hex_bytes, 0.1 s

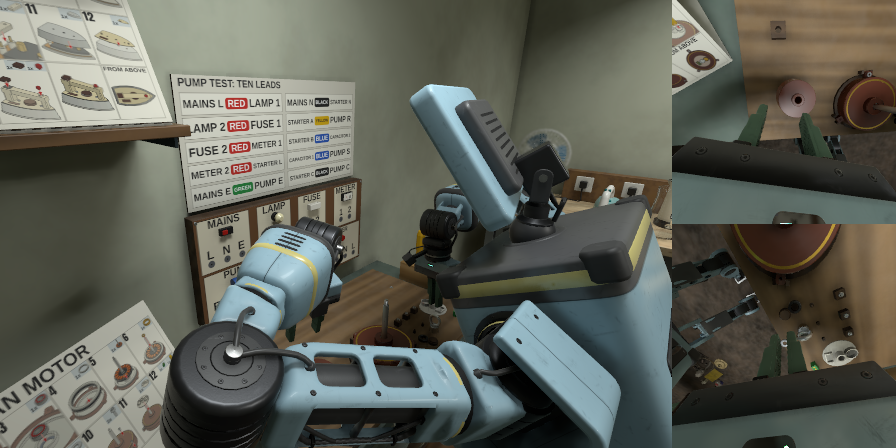R 265 507 846, 5 100 -5, -58 7 81, 10. L -58 432 611, -14 97 21, 84 0 54, 45. Base. Camera 651, 0 33 94, 100 -1 0

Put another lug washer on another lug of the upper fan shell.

9467A581E8197E16F0F3F800800800800800800963800800800
